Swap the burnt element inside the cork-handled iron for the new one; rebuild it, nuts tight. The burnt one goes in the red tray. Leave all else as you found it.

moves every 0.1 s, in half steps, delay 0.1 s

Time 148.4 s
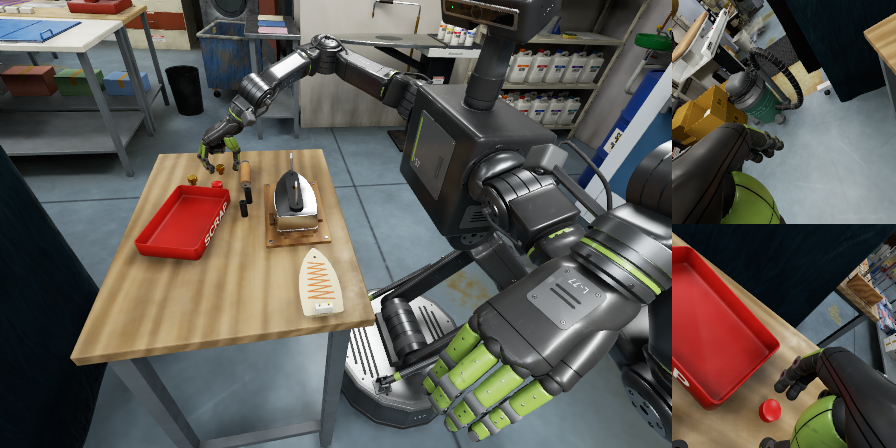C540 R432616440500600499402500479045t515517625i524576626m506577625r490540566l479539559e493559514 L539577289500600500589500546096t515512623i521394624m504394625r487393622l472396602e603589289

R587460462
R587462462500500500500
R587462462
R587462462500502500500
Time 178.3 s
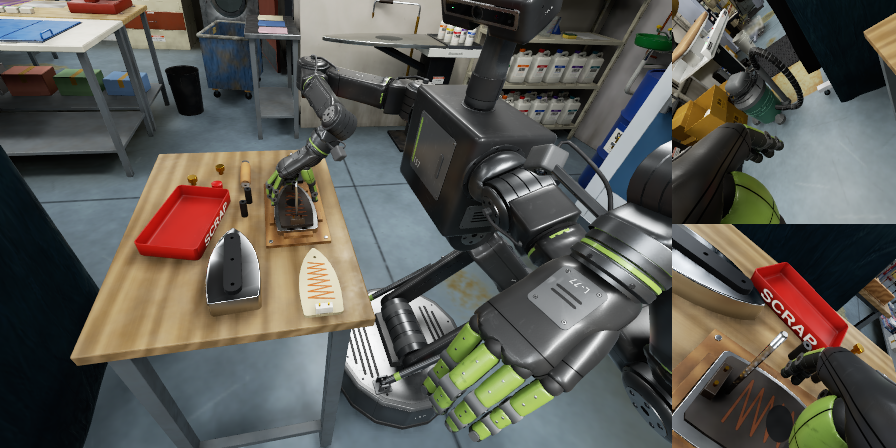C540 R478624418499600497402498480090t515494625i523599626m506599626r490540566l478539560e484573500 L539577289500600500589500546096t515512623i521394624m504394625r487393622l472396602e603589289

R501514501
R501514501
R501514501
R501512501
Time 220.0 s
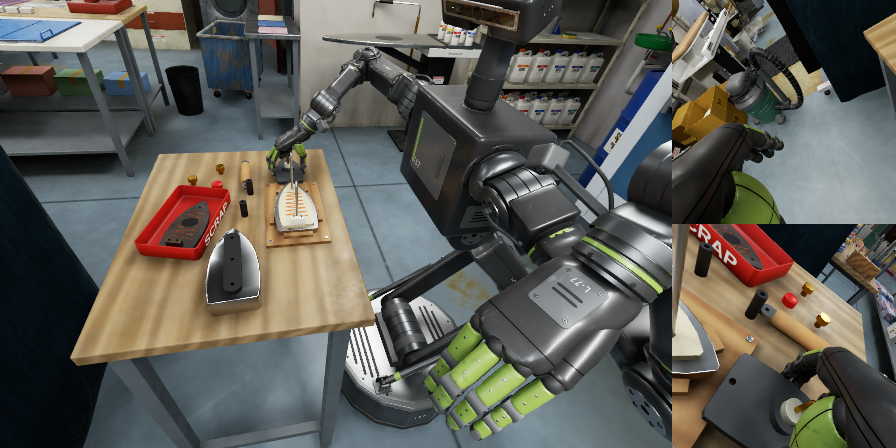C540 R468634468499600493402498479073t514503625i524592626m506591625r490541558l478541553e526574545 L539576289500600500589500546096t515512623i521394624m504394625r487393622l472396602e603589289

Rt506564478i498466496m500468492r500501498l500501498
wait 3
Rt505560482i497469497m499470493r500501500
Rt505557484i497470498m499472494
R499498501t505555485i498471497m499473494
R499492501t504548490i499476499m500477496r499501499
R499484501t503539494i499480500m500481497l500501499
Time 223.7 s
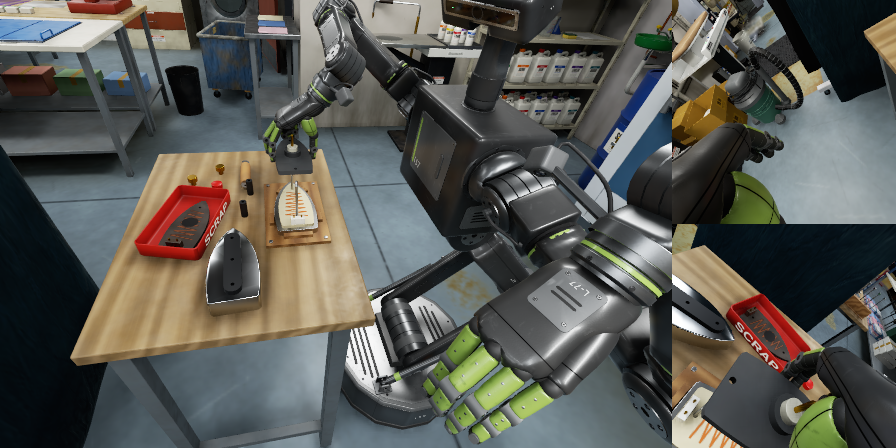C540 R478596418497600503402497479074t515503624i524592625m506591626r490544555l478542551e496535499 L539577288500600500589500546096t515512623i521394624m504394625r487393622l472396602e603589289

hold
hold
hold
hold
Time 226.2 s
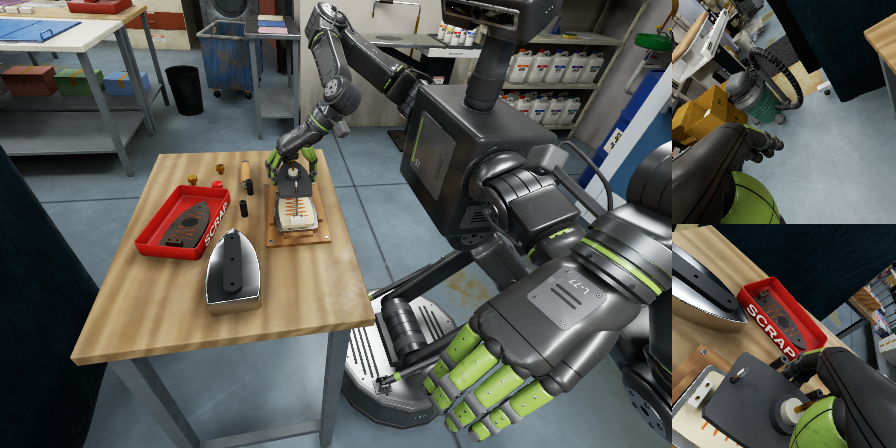C540 R478613419498600503402499479074t515503624i524592625m506591625r490544555l478542551e491543497 L539577289500600500589500546096t515512623i521394624m504394625r487393622l472396602e603589289

R501558501e481526482
R501544501e486524486
R501532501e488520489
R501522504e493514493
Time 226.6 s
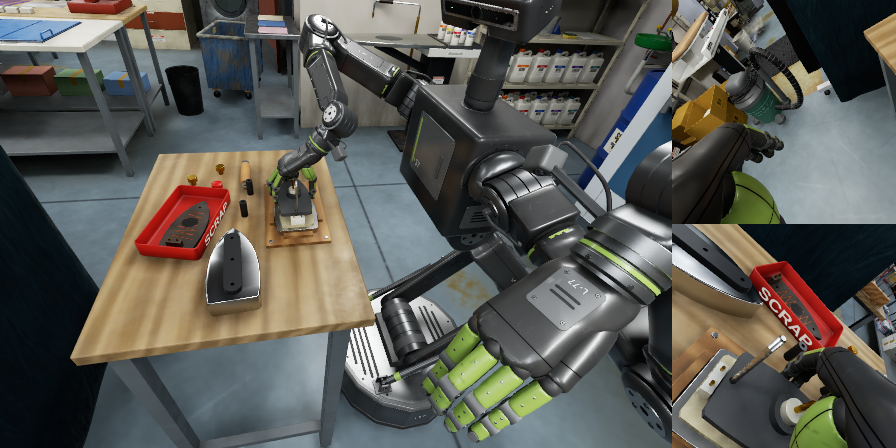C540 R478625419498600503402498479074t515503624i524592625m506591625r490544555l478542551e487549494 L539577288500600500589500546096t515512623i521394624m504394625r487393622l472396602e603589289

R501514504t500537495m501481497e496510496
R501504501e499502496
hold
hold
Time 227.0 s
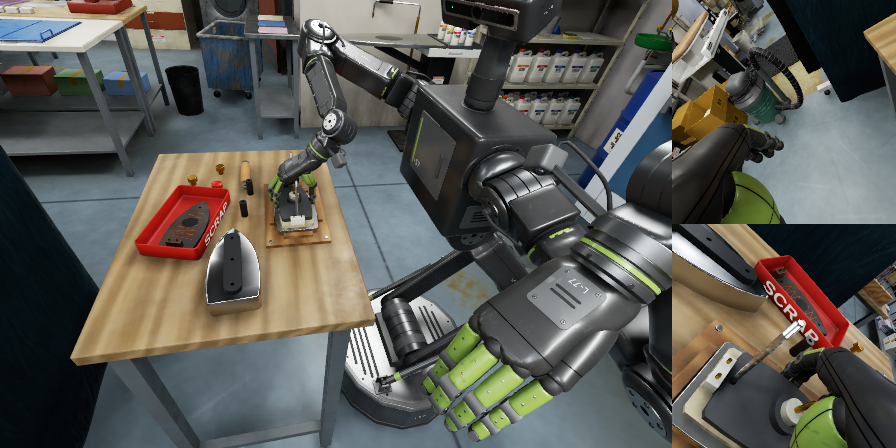C540 R478627419498600503402499479074t514503624i524592625m507591625r490544555l478542551e486550493 L539577289500600500589500546096t515512623i521394624m504394625r487393622l472396602e603589289

R500496503
R500500503t501528498i499485500m500486498
Rt500509501i500495501m500495500
Rt500499500i500501500m500501500
Rt500498500i500503500m500503500
Rt500496500i500505500m500505500
Rt501488499i500512499m500513500r500498504l500498504
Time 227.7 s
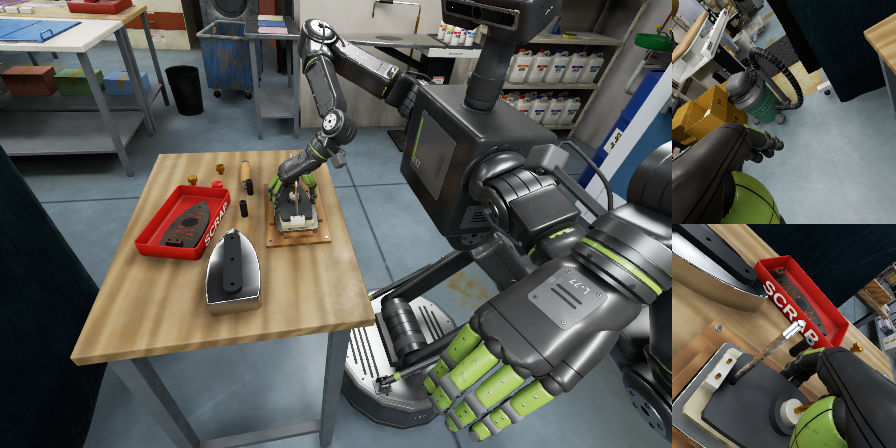C540 R478627419498600503402498479082t514499624i524596625m507595626r490544555l478542551e486550493 L539577289500600500589500546096t515512623i521394624m504394625r487393622l472396602e603589289

Rt501490499i500507500m500508500r500499503l500499503
Rt501496500r500498506l501498506
Rr500499503l501500503
Rl500500503
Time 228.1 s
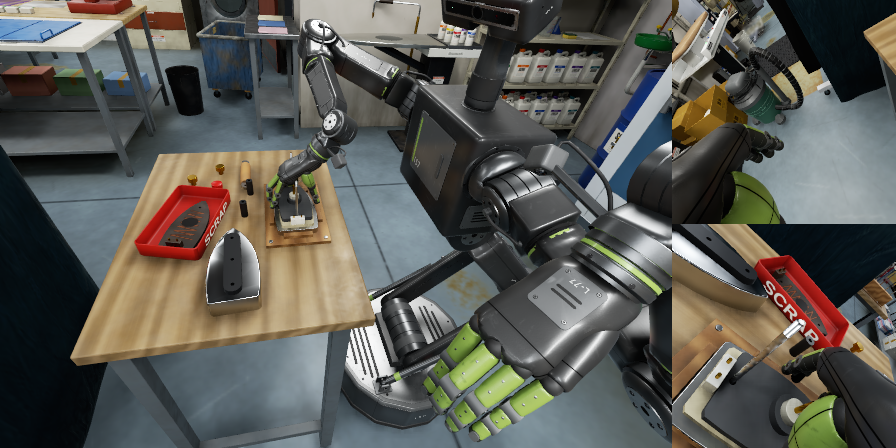C540 R478627419498600503402498479096t515490624i524603625m507603626r490541561l479540556e486550493 L539577289500600500589500546096t515512623i521394624m504394625r487393622l472396602e603589289

Rt500501500i500499500r500500502l500500502
hold
Rr500500502
R500496503r500500502l500500501
R500474503
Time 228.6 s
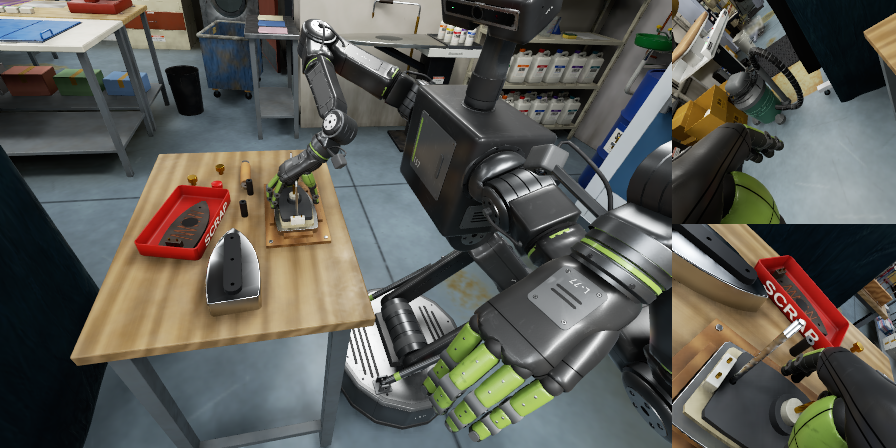C540 R478627419498600503402498479096t515491624i524602625m507603626r490541564l478540558e486550493 L539577289500600500589500546096t515512623i521394624m504394625r487393622l472396602e603589289

R501448501r500500502
R501422501r500499501l501499501
R501404501r500499501
R501394501
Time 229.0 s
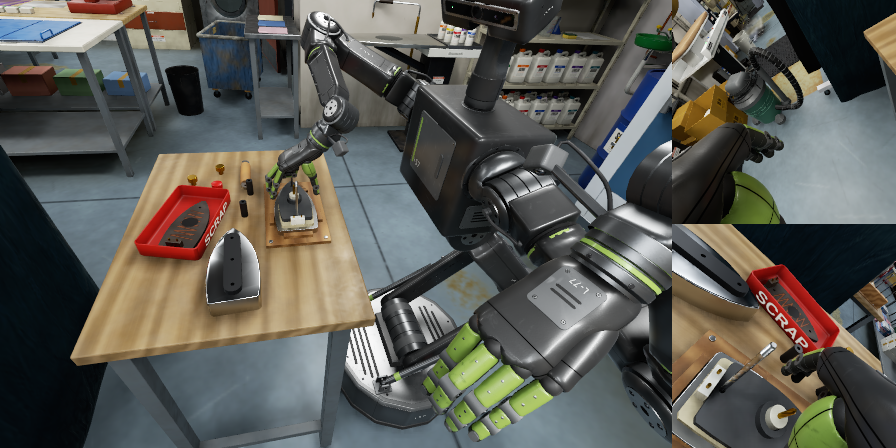C540 R478615419497600503402498479096t515491624i524602625m507603626r490540566l479539560e491542497 L539577289500600500589500546096t515512623i521394624m504394625r487393622l472396602e603589289

R500394500e536450515
R496398493e531454505
R490410479e521464490
R475452451e498478453
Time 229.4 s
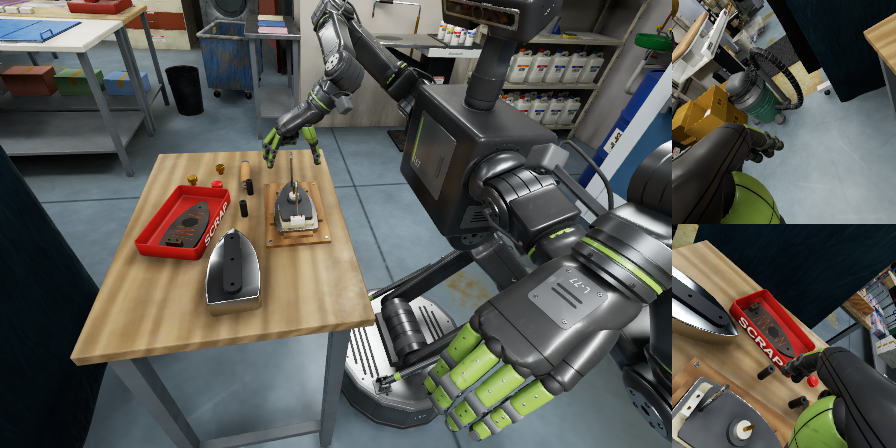C540 R478592418498600503402498479096t515491624i524602625m507603626r490540566l479539560e498533498 L539576289500600500589500546096t515512623i521394624m504394625r487393622l472396602e603589289

R463498423499500501500
R457528412
R459538413497500500500
R459540416
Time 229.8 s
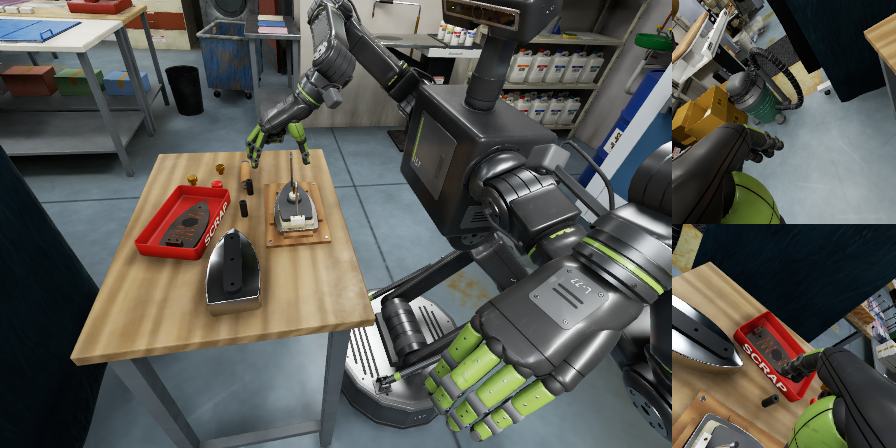C540 R471592401498600503402498479096t515491624i524602625m507603626r490540566l479539560e492534480 L539577288500600500589500546096t515512623i521394624m504394625r487393622l472396602e603589289

R459542416
R460542414497500503500
R460542414
R462542416
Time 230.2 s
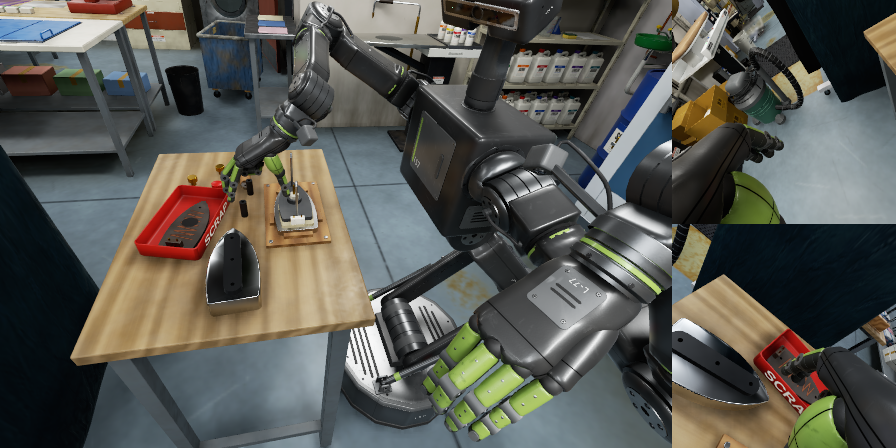C540 R462601382498600502402498479096t515491624i524602625m507603626r490540566l479539560e488541461 L539577289500600500589500546096t515512623i521394624m504394625r487393622l472396602e603589289

R463544417496500501500
R466542428e495558428
R474538447e493562446
R485524472e495544468
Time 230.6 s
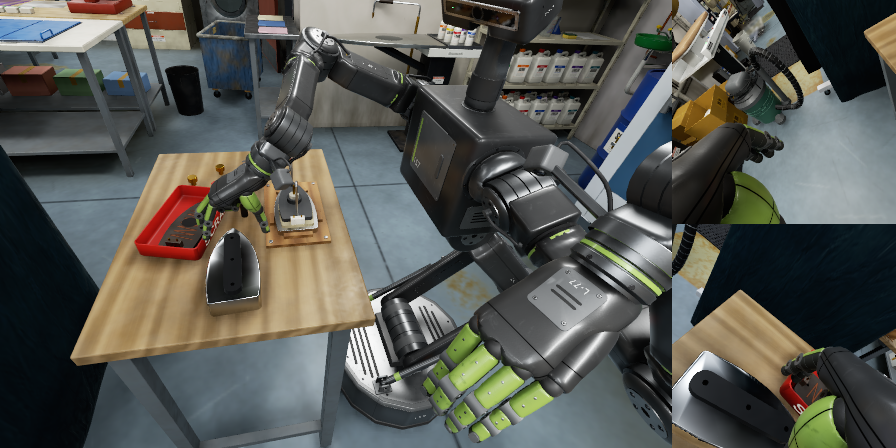C540 R455610365498600500402498479096t515491624i524602625m507603626r490540566l479539560e487553446 L539577288500600500589500546096t515512623i521394624m504394625r487393622l472396602e603589289

hold
hold
hold
R501504504500498500500t500507501i500493500m500495500
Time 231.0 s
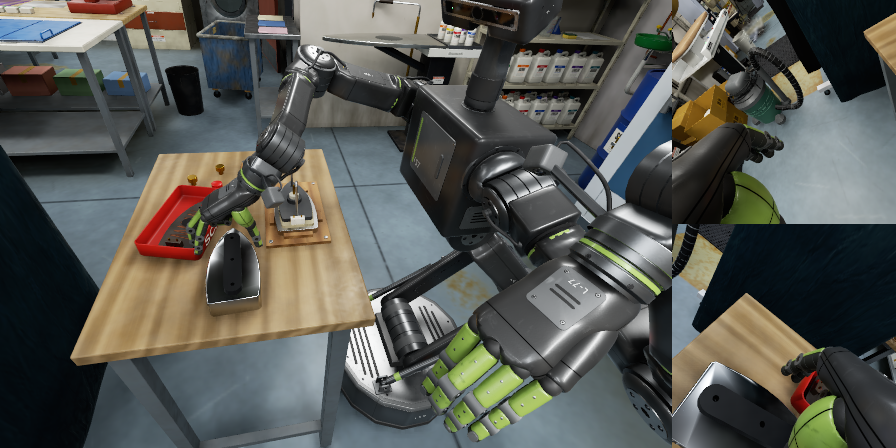C540 R454612362497600500402497479096t515491624i524602625m507603626r490540566l479539560e487555445 L539576289500600500589500546096t515512623i521394624m504394625r487393622l472396602e603589289

R500510503500496500500t500514501i500487500m500489500e494518503
R500512503500496500500t500513500i500489500m500489500e492524503
R501510504500496500500t500510500i500489500m500489500e493522502
R503510503t500511500i500489500m500488500e494520503
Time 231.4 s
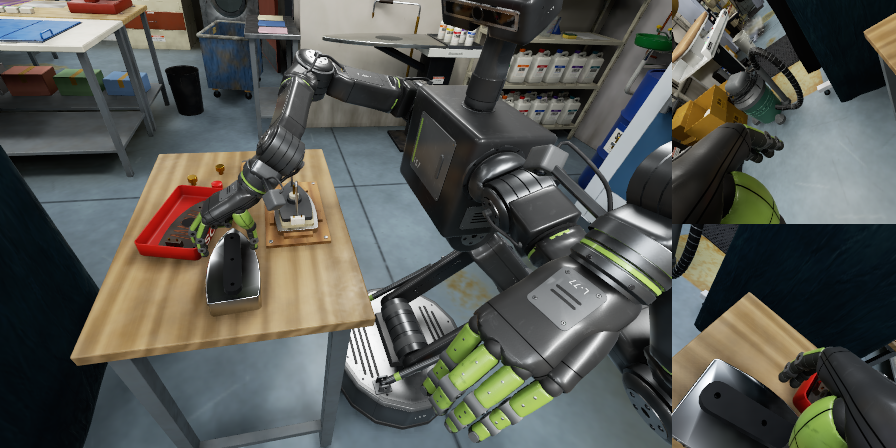C540 R453615362498600500403498477070t515505625i524589625m507591626r490540566l479539560e485558446 L539576288500600500589500546096t515512623i521394624m504394625r487393622l472396602e603589289

R503512503499498501500t500506500i500495500m500490500e494522500
R501510501499498501500t500504500i500496500m500495500e496518501
R500510503t500499500i500499500e496522499
R500510503t500511498i499493499m500494498r500500499l500501499e496524499
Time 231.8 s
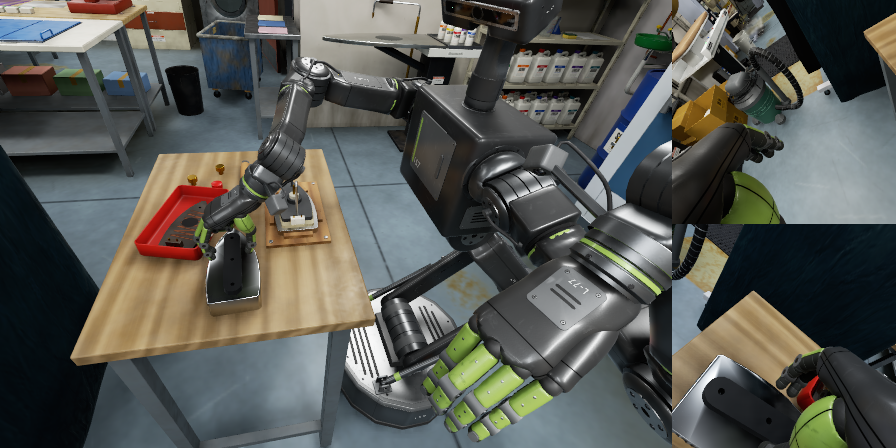C540 R454617362497600499403497475053t515513625i524581626m507581626r490540566l479539560e484563447 L539577288500600500589500546096t515512623i521394624m504394625r487393622l472396602e603589289

R501510504t500502500i500499500m500499500r499500500l500501500e497518497
R503510503t501513498i499493499m499493498r500500499l500500499e499516496
R501512501t500496500i500502500m500502500r500500501l500499500e499520496
R501512501e497528497
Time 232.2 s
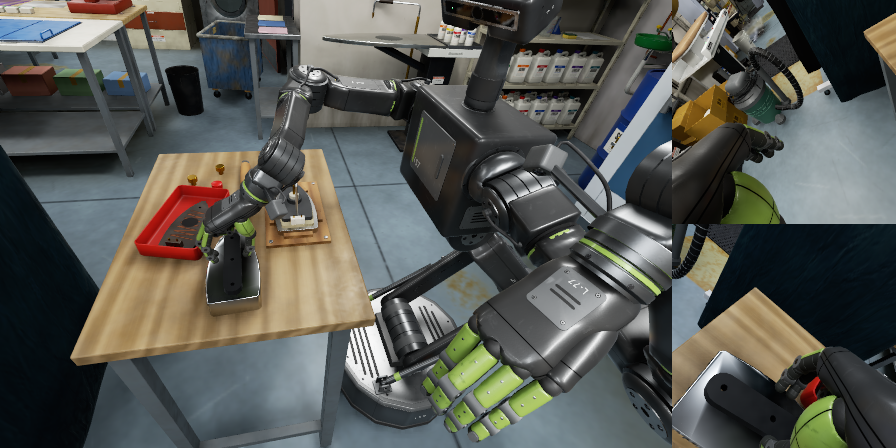C540 R454620362497600499403497475039t516521624i523575625m506575624r490540565l479539559e483567447 L539577289500600500589500546096t515512623i521394624m504394625r487393622l472396602e603589289

R501512501m500504501l500500501e497528497
R500516503e499522499
R501516504e499522499
R503510503
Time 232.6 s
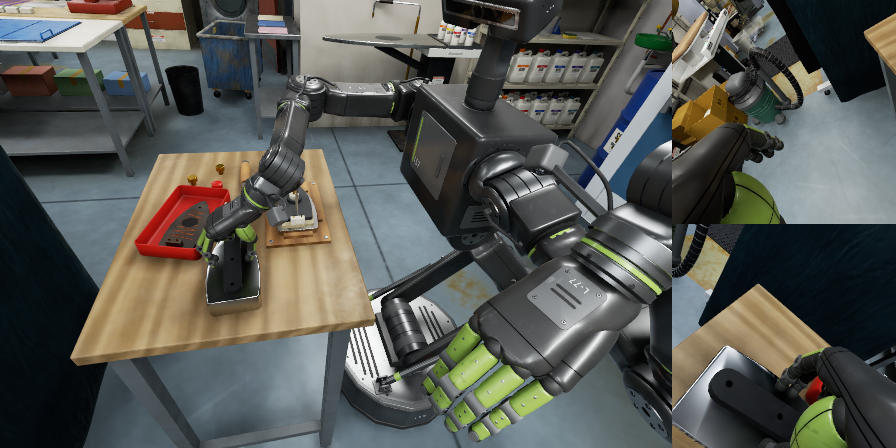C540 R453624362497600499403497475050t515515624i523579625m506579625r490540567l478539560e482572448 L539577288500600500589500546096t515512623i521394624m504394625r487393622l472396602e603589289

hold
R501504501t500499501
hold
Rt500506501i500495500m500494500
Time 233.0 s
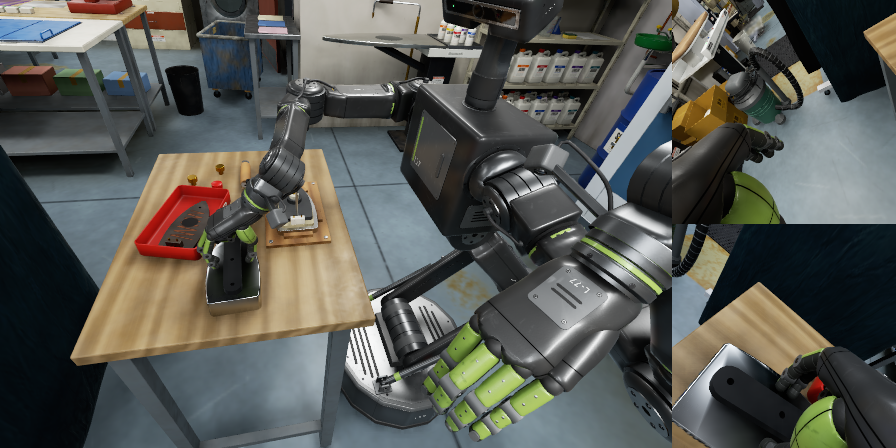C540 R453624362497600499403497475049t515515624i523579625m506579625r490540567l478539560e482573447 L539577289500600500589500546096t515512623i521394624m504394625r487393622l472396602e603589289

Rt500512500i500488500m500488500
Rm500488500
Rt500512499i500490500m500490500
Rt501506498i500497499m500497498r500500499l500500499
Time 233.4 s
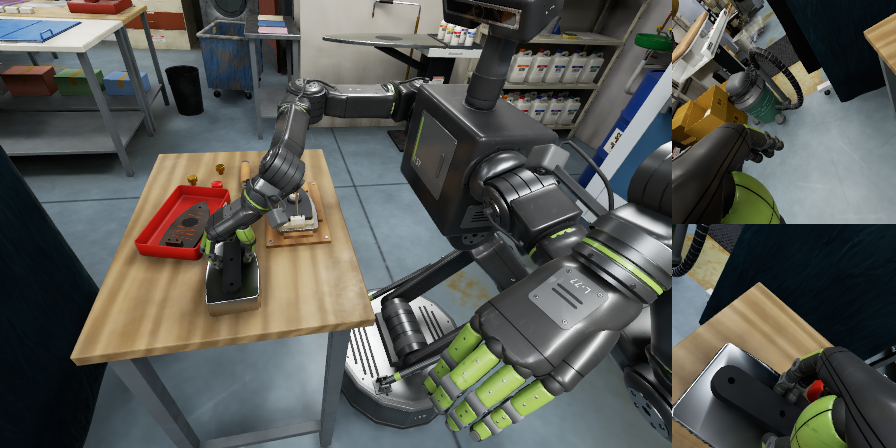C540 R453624362497600499403497475032t515523625i524570626m506570626r490540567l478539560e482573447 L539577289500600500589500546096t515512623i521394624m504394625r487393622l472396602e603589289

Rt502520494i499491497m500491496r500500497l501500497
Rt504534486i498484494m499484492
Rt504536485i497481494m499482492r500500497l501501497
Rt504537485i497479494m499479492r500500497l501500497
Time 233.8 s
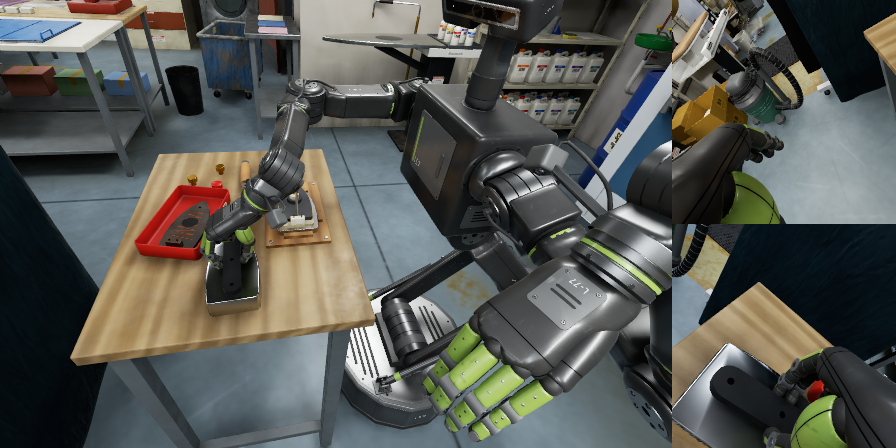C540 R453624362497600499403497475028t515526623i524569625m506569625r490540564l479539557e482573447 L539577289500600500589500546096t515512623i521394624m504394625r487393622l472396602e603589289

Ri498479493r500500497l500500498
Rt504536484r500500497l500500498
Rt504537484m499480492r500500497l500500498
hold
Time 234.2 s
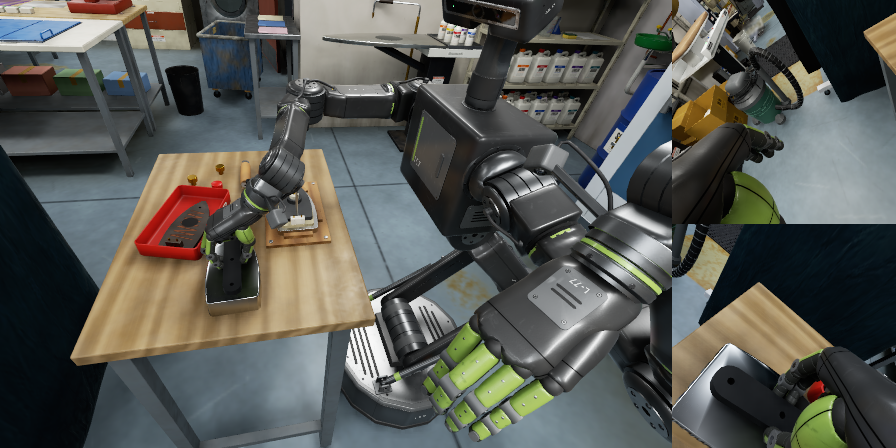C540 R453624362497600499403497475028t515526624i524569625m506569625r490540560l479539554e482573447 L539577289500600500589500546096t515512623i521394624m504394625r487393622l472396602e603589289

Rr500501498l500501498
hold
hold
Rr499501499l500501499
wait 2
R503502503r500501499l500501499
R503500503
hold
R501498501
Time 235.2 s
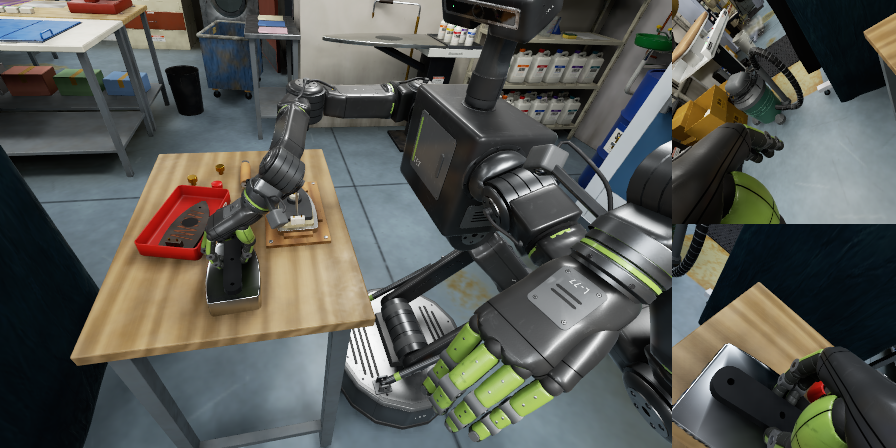C540 R453624362497600499403497475028t515526624i524568625m506569625r490542556l478542551e482573448 L539577288500600500589500546096t515512623i521394624m504394625r487393622l472396602e603589289

R501492501
R501484501
R501474501
R503468503
R503476503
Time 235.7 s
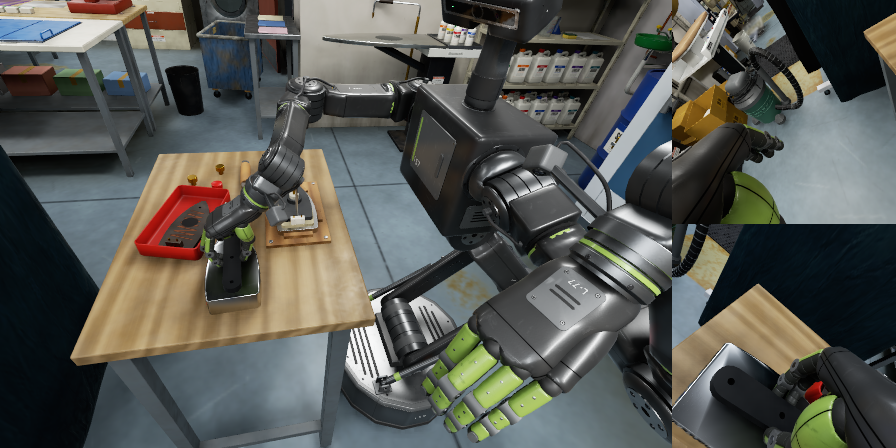C540 R453621362497600499403497475028t515526624i524568625m506568625r490542556l478542551e483571448 L539577288500600500589500546096t515512623i521394624m504394625r487393622l472396602e603589289

hold
R500496503
hold
R501492501
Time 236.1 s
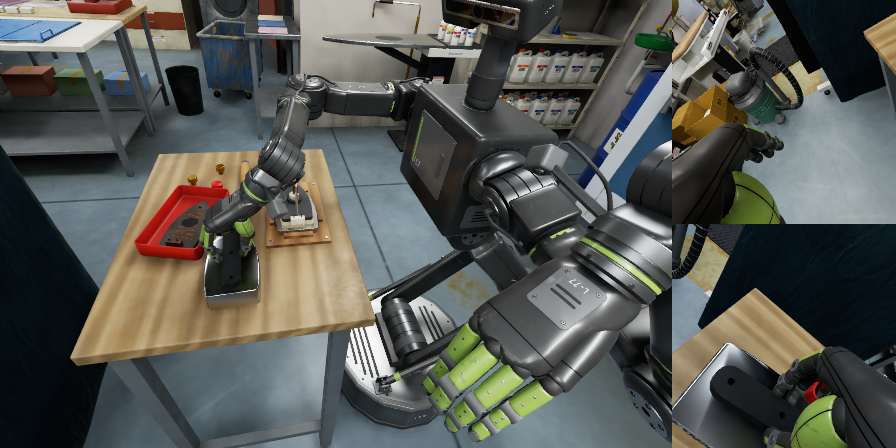C540 R453619362497600499403497475028t515526624i524568625m506568625r490542556l478542551e483570448 L539577288500600500589500546096t515512623i521394624m504394625r487393622l472396602e603589289

R503472503
R503450503
R501430504
R504420507
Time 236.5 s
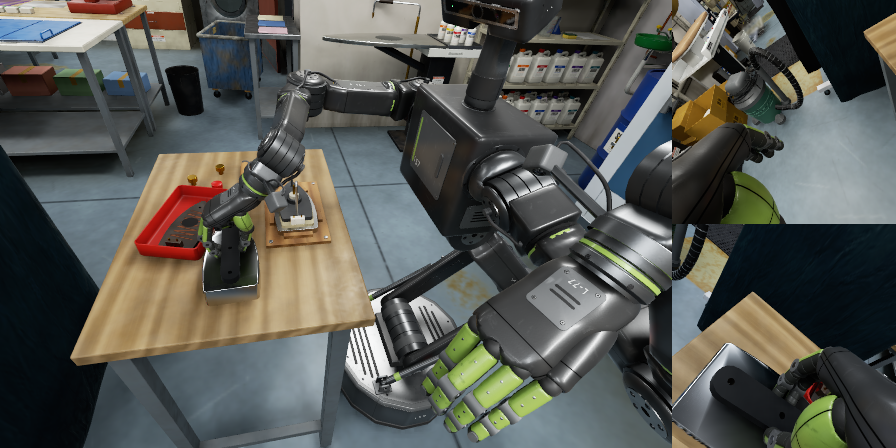C540 R453612362497600499403497475028t515526624i524568625m506568625r490542556l478542551e483565448 L539577288500600500589500546096t515512623i521394624m504394625r487393622l472396602e603589289

R512418522
R519424541
R524436556
R528446563501502499500
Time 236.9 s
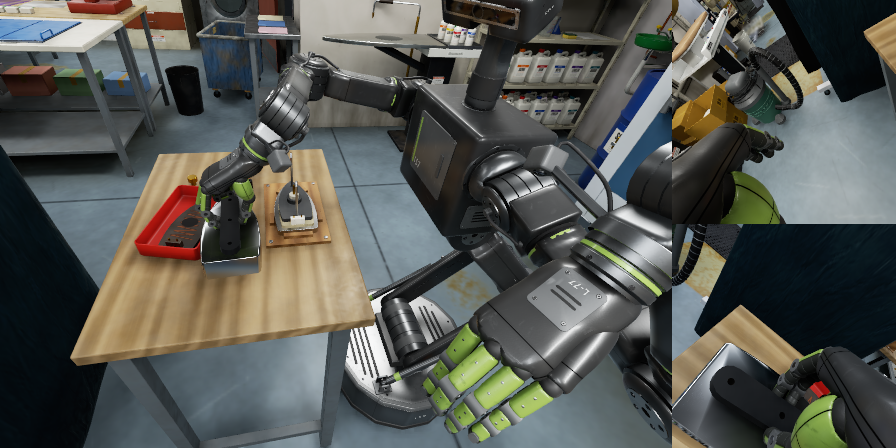C540 R456596368497600499403497475028t515526624i524568625m506568625r490542556l478542551e483557455 L539577288500600500589500546096t515512623i521394624m504394625r487393622l472396602e603589289

R532452567
R531456569
R532456570500502500500
R532456570
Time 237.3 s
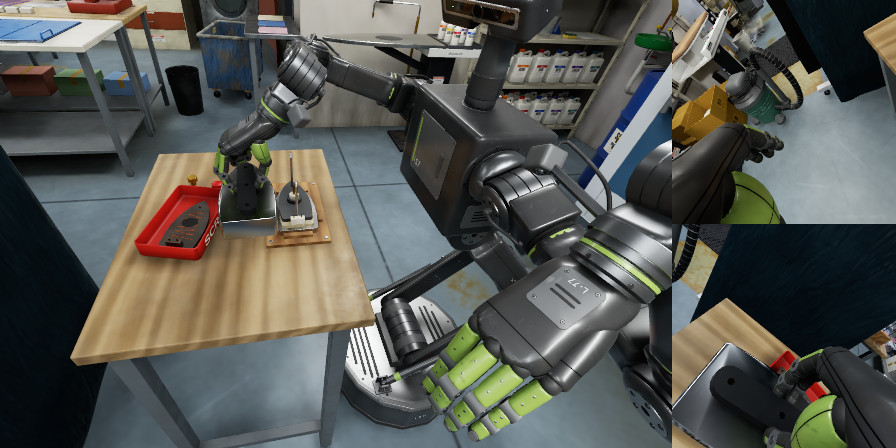C540 R462587383497600500403497476028t515526624i524568625m506568625r490542556l478542551e483551468 L539577289500600500589500546096t515512623i521394624m504394625r487393622l472396602e603589289

R532454570
R531456569501502499500
R532456570e519470555
R532456570e524466559
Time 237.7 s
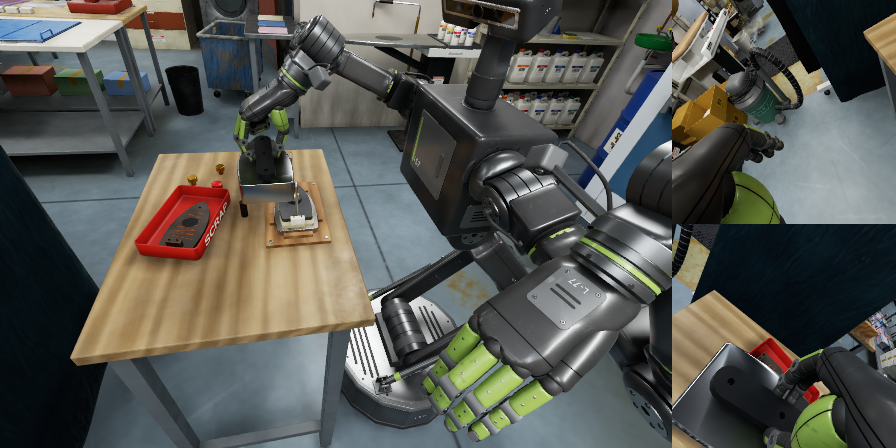C540 R469577397497600500403497477028t515526624i524568625m506568625r490542556l478542551e485546481 L539577289500600500589500546096t515512623i521394624m504394625r487393622l472396602e603589289

R532456570501502499500e526466559
R532458570e532462562
R529482567e529478562
R528506563
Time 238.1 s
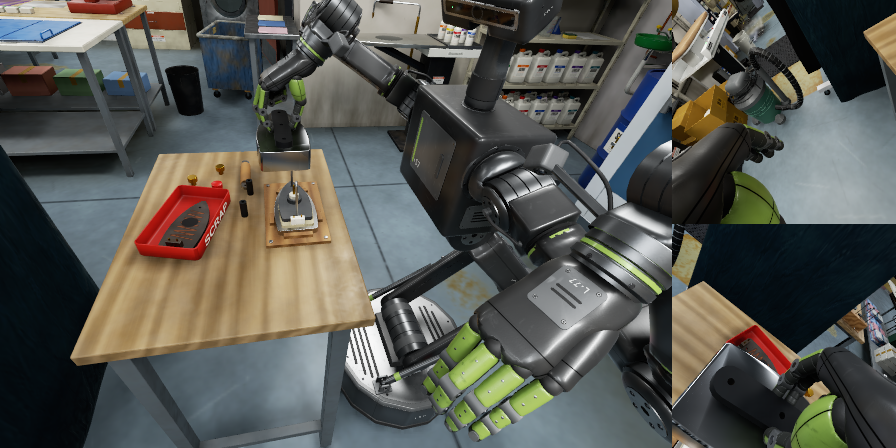C540 R476569413497600500402497478028t515526624i524568625m506568625r490542556l478542551e492540495 L539576289500600500589500546096t515512623i521394624m504394625r487393622l472396602e603589289

R518540539
R506566514500502500500
R499568501
R499554501
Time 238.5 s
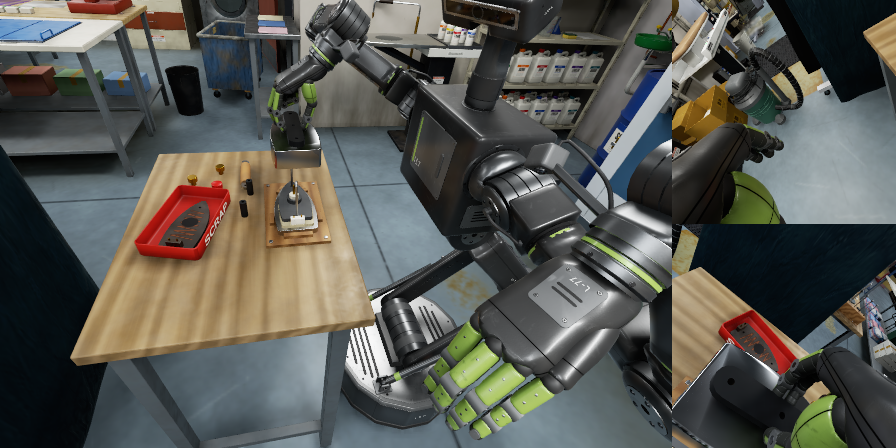C540 R479580419497600500402497479028t515526624i524568625m506568625r490542556l478542551e491546500 L539576289500600500589500546096t515512623i521394624m504394625r487393622l472396602e603589289

R500528503
R501508504
hold
hold
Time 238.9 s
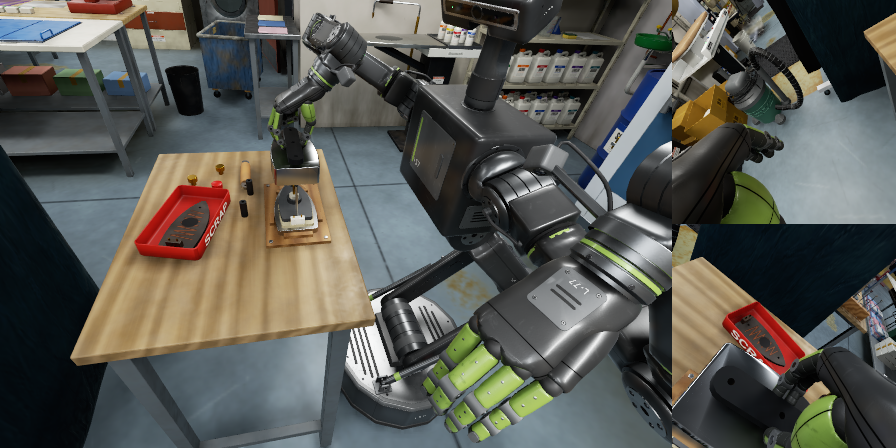C540 R479585419497600500402497479028t515526624i524568625m506568625r490542556l478542551e490548500 L539577289500600500589500546096t515512623i521394624m504394625r487393622l472396602e603589289

R499516501
R499538501
R500548503
R500542503
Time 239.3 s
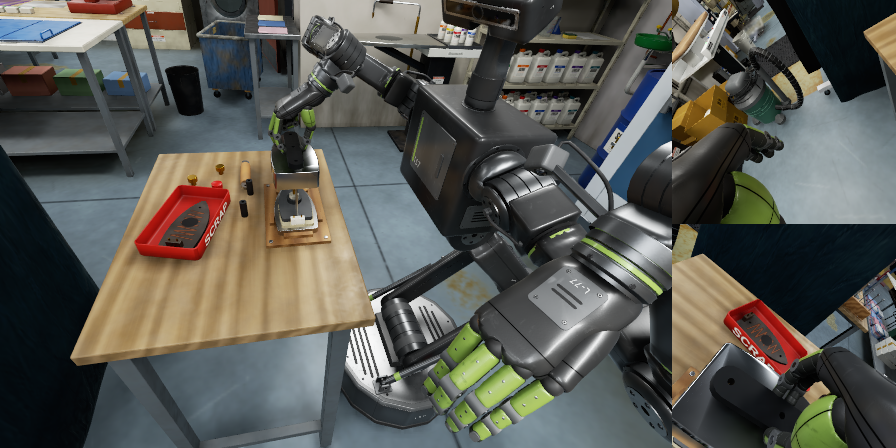C540 R478591419497600500402497479028t515526624i524568625m506568625r490542556l478542551e489551500 L539577289500600500589500546096t515512623i521394624m504394625r487393622l472396602e603589289

R501524501
hold
hold
hold
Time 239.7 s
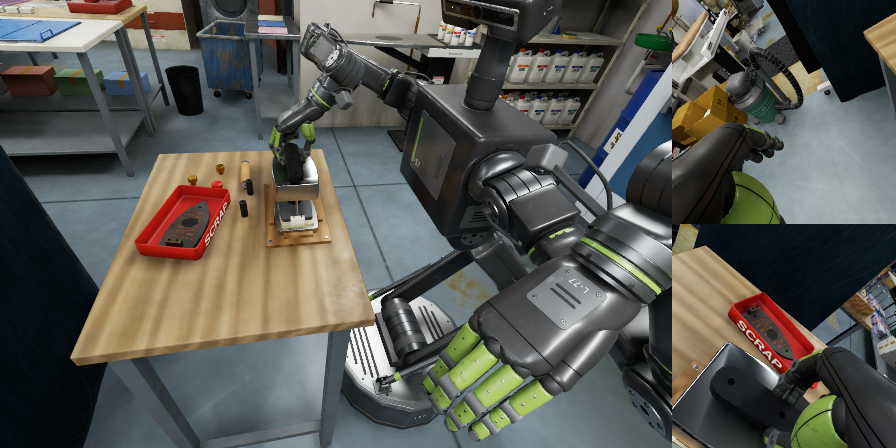C540 R478596419497600500402497479028t515526624i524568625m506568625r490542556l478542551e488553500 L539577289500600500589500546096t515512623i521394624m504394625r487393622l472396602e603589289

R500502503501500499500
R499508504
R500512503
R500510503
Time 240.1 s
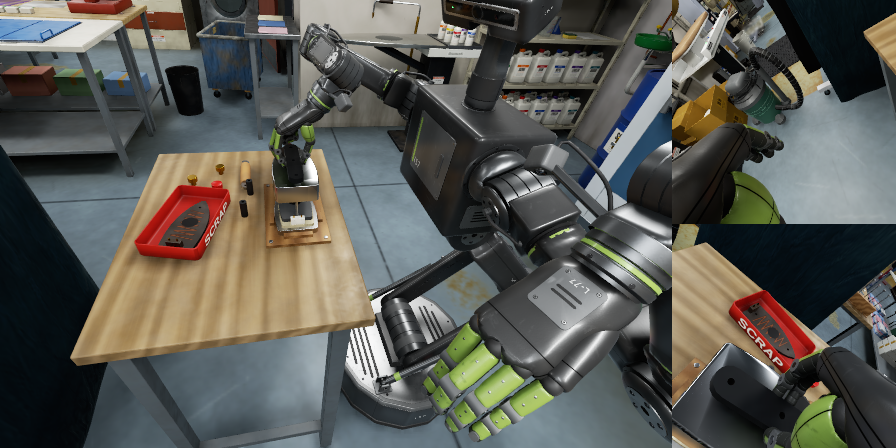C540 R478598419498600501402498479028t515526624i524568625m506568625r490542556l478542551e488554500 L539577289500600500589500546096t515512623i521394624m504394625r487393622l472396602e603589289

R501508501
R501508501
R501506501
hold
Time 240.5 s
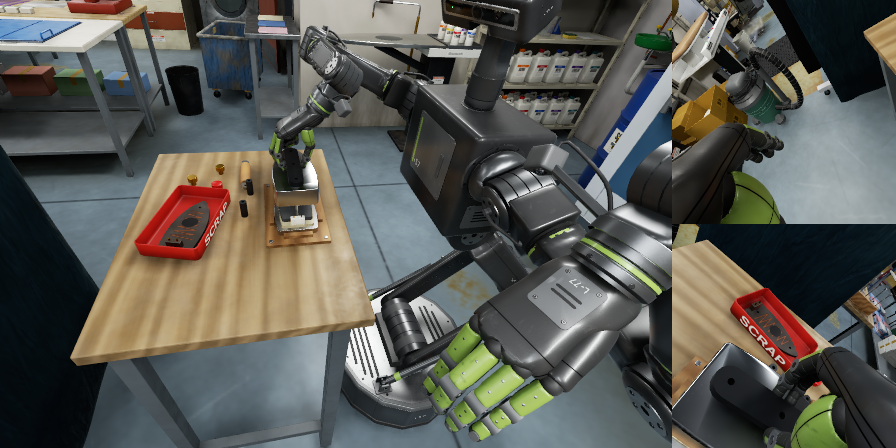C540 R478600419498600501402498479028t515526624i524568625m506568625r490542556l478542551e487555500 L539577289500600500589500546096t515512623i521394624m504394625r487393622l472396602e603589289

hold
hold
R500520503
R500544503
R500550503
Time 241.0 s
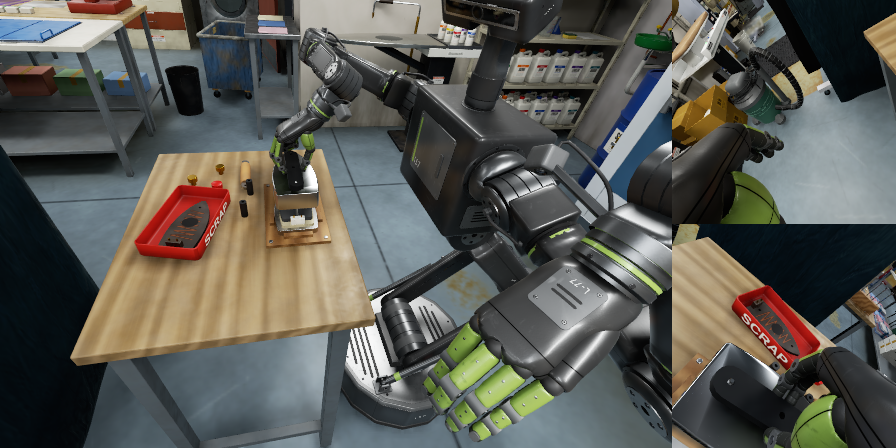C540 R478605419498600501402498479028t515526624i524568625m506568625r490542556l478542551e486558500 L539577289500600500589500546096t515512623i521394624m504394625r487393622l472396602e603589289

R500542503e496514496
R501532504
R501522501
R501516501
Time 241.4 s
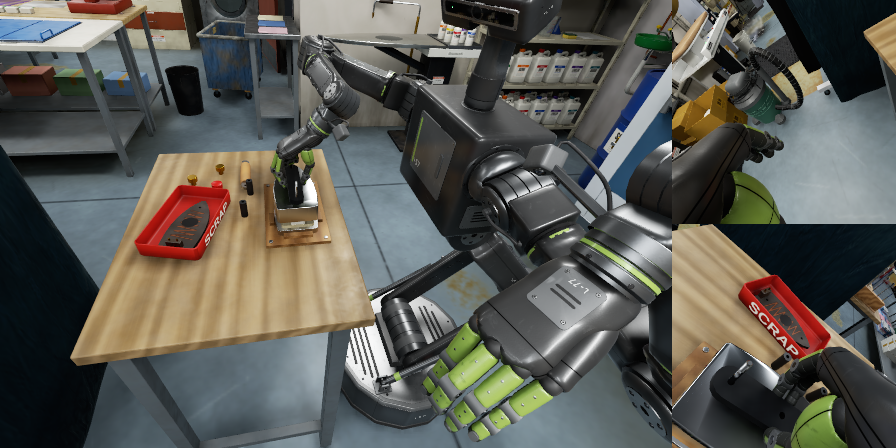C540 R478613419498600501402498479028t515526624i524568625m506568625r490542556l478542551e485561500 L539577289500600500589500546096t515512623i521394624m504394625r487393622l472396602e603589289

R500516503
R500516503
R500516503
R501508501
